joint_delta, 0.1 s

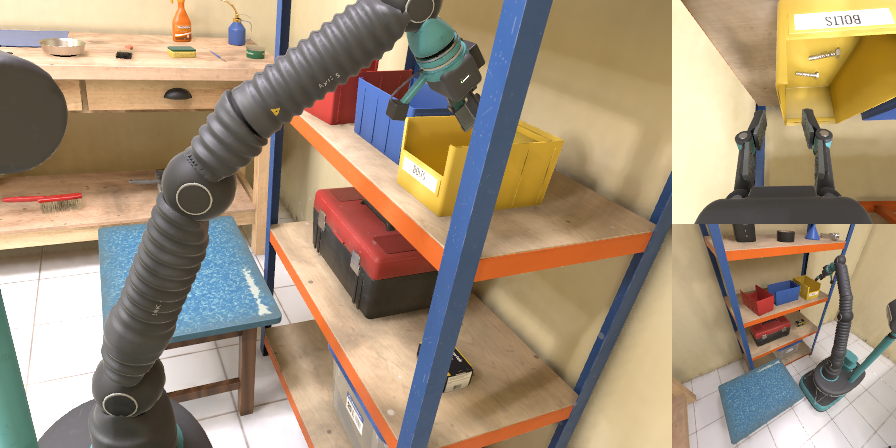R joints 109 13 37 13 90 -14, -70 -533 1103, 0 -67 -74, 100 0 0, 46. Torso joints 139. Camera -686 -4 1324, 79 -39 -47, -39 -91 11

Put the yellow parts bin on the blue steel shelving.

R498466519494537505500
